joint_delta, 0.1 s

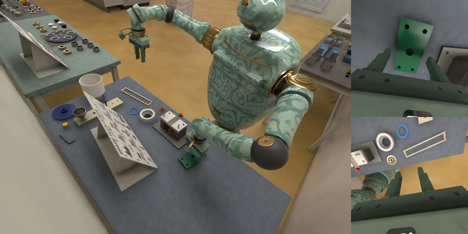R joints 126 73 -105 109 144 -122 63, 429 -390 327, 0 0 -100, 26 -97 0, 38. L joints 95 28 -122 116 -129 72 -100, 372 117 51, 0 0 -100, 12 -99 0, 84. Torso joints 307. Base. Camera 730 436 792, -39 -57 -73, -86 50 7

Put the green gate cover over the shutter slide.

L500502499501499499500500 B500500500
